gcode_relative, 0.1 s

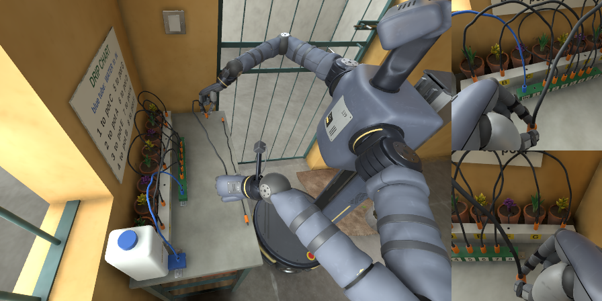R 603 -138 171, -2 50 -87, 100 -5 -5, 1, tips 16 35 124, 16 59 126, 7 45 62, -10 43 56, -22 42 51. L 457 219 190, 5 -61 -79, -97 -23 11, 1, tips 15 -36 124, 16 -59 126, 7 -45 63, -11 -43 55, -22 -42 51. Base. Camera 445 585 751, 5 -66 -75, -99 -14 6

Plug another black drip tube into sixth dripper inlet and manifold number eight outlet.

T1 G91 G1 X12.7 Y11.7 Z4.0 A1.6 B0.5 C-1.8 S0.0
T2 G91 G1 X14.4 Y-11.8 Z4.9 A-2.2 B-0.4 C-0.9 S0.0
T2 M100 (thumb) 0.5 -3.0 -1.5
T2 M100 (index) 0.8 3.0 -1.5
